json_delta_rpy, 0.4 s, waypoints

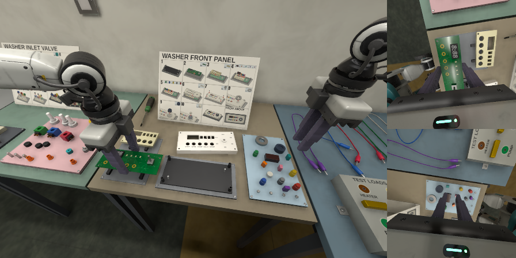R 445 -293 121, 0 0 -100, -100 10 0, 28. L 399 204 74, 0 0 -100, 100 -10 0, 67. Base. Camera 151 4 451, 71 3 -70, 4 -100 0

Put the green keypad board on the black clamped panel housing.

{"right": {"position": {"x": 0.1, "y": -0.1, "z": -0.2}}, "left": {"position": {"x": -5.8, "y": -147.9, "z": 6.1}, "rotation": {"roll": 0.0, "pitch": 0.1, "yaw": -0.1}, "grip": 0.49}}
